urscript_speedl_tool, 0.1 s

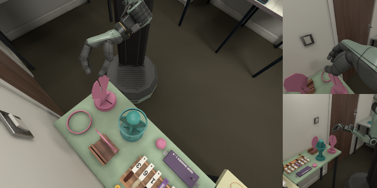R -134 497 304, -18 64 -75, -98 -16 10, 26, tips 19 33 148, 27 79 150, 5 79 150, -16 79 145. Base. Camera 824, 7 92 40, 100 -8 0

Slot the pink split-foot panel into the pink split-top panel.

speedl(in_tool([0.117, 0.051, 0.070, 0.54, 0.04, -0.43]), a=5)
rq_move(197)
set_thumb([0.000, 0.000, 0.000])
set_index([0.000, 0.000, 0.000])
set_middle([0.000, 0.000, 0.000])
set_ring([0.000, 0.000, 0.000])
set_base([0.000, 0.000, 0.00])
